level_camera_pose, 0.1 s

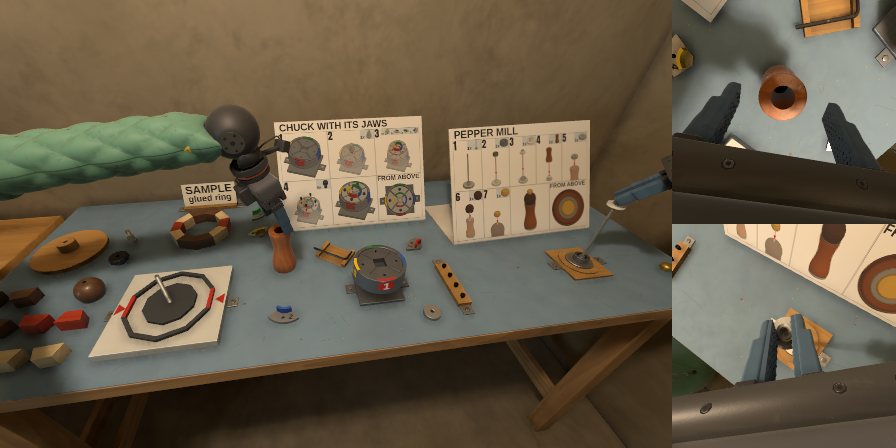R 599 310 519, -50 79 37, 60 0 80, 15. L -130 361 515, 21 97 16, 62 0 -79, 78. Base. Head 12 36. Camera 1354, 0 59 81, 100 0 0
R650577380450579537560500580015 L467590379521597516562500421078 B500500500 E500500

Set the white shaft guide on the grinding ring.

R650581380450579537560500580000
